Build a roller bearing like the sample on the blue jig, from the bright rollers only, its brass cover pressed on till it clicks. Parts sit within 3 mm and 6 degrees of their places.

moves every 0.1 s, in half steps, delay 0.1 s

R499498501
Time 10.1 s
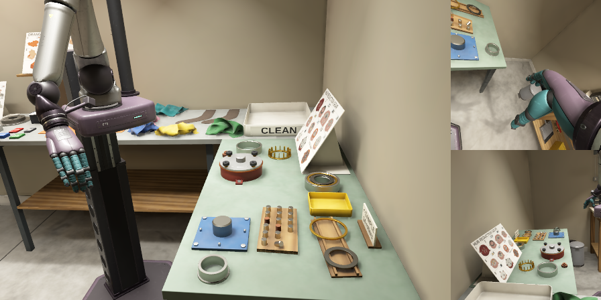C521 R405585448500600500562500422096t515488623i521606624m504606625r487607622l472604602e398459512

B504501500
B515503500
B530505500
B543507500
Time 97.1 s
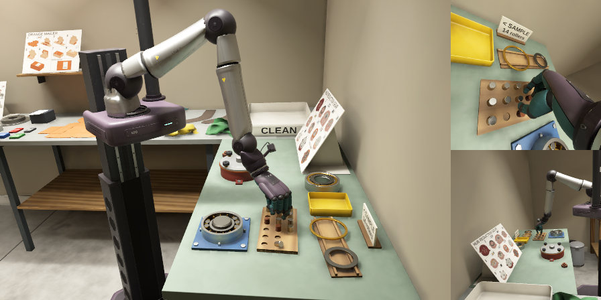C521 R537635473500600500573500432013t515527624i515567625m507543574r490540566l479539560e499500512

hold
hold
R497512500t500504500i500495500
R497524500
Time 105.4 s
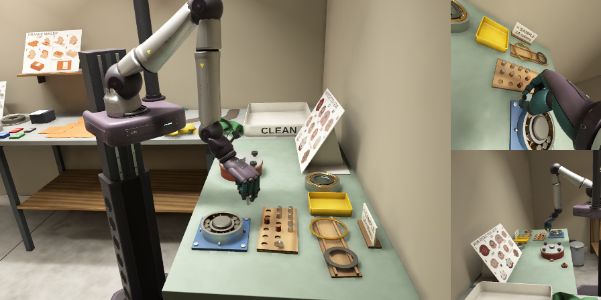C521 R512625482500600500584500446003t515534624i516560625m507544568r491540560l479540554e489487504

R438514474
R463516485m500500497l500501498
R482514493
Rm500501498r500501499l500501499
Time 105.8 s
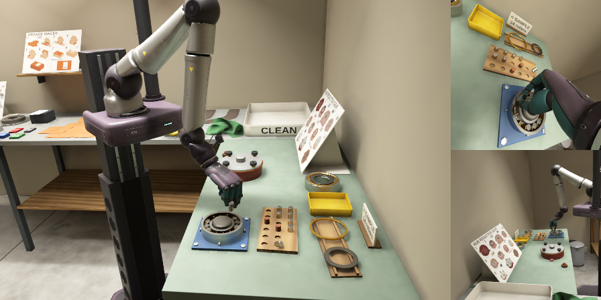C521 R500627477500600500584500446003t515534624i516560625m507544565r490541557l479540552e488489495

hold
hold
R497502500r500502499l500501500
R494506500
R494518500
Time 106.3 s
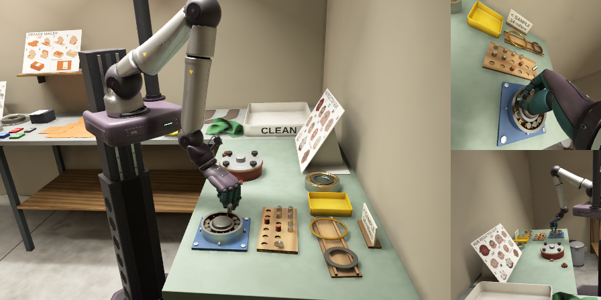C521 R500628476500600500584500446003t515534624i516560625m507545563r490542556l478541551e489490494

R497526500
R499526501
R499520501
R497512500
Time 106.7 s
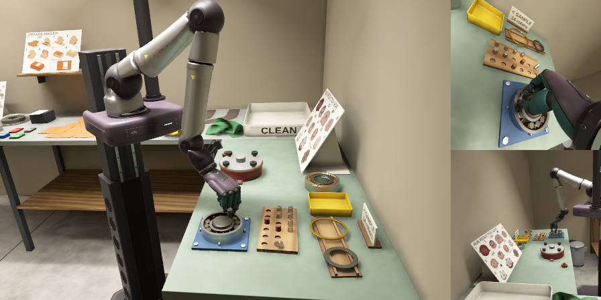C521 R499632476500600500584500446003t515534624i516560625m507545563r490543556l478542551e491495493

hold
R497500500
hold
hold
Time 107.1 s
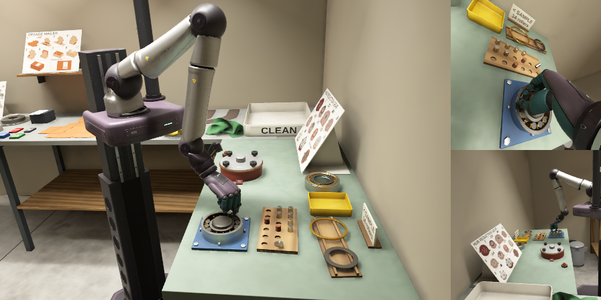C521 R499634476500600500584500446003t515534624i516560625m507545563r490543556l478542551e492497493

Rt501506498i501495498
Rt499500500i500499500
Rt500498500i500502500
Rt500496500i500504500
Rt501493500i500506500m500500502r500499502l500499501
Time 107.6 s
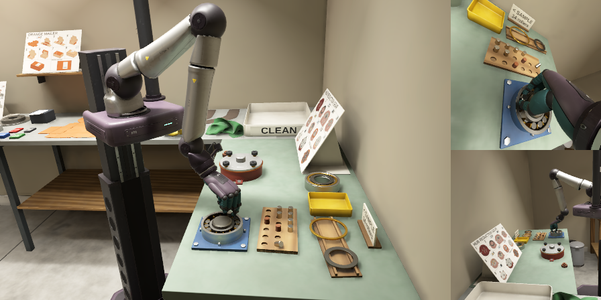C521 R499634476500600500584500446005t515533625i516562625m507545563r490543556l478542551e492496493

Ri499504500m500497504r500497503l501498505
Rm500498507r500498506l500499503
Rt501496500m500499507r500499504l501498503
R503488503t501496500m499502505l501498503
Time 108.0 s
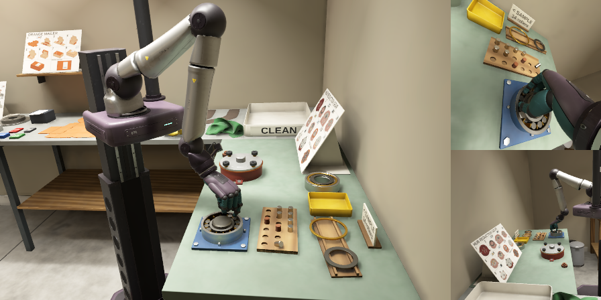C521 R499634476500600500584500446011t514529624i515567625m507542567r490540559l478540555e492496493

R513468504t501495501m499501504r500500502
R538454507t502496501m500500502r500500502l500500502
R575452511t501500500m500500502r500500502l500500502
R606466514t500502500r500500502
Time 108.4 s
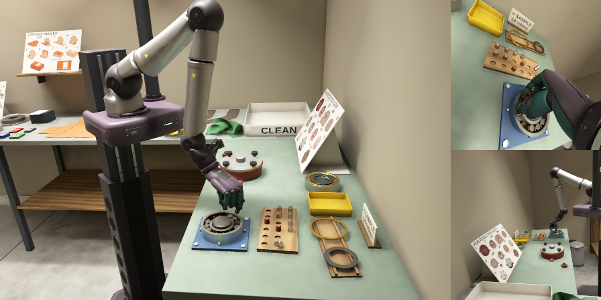C521 R502630477500600500584500446016t515524625i515567625m506543573r490540563l479538558e490492495

R627486518t499503500r500500502l500500501
R628508520r500500502l500501501
R624528518t500501500
R603538517
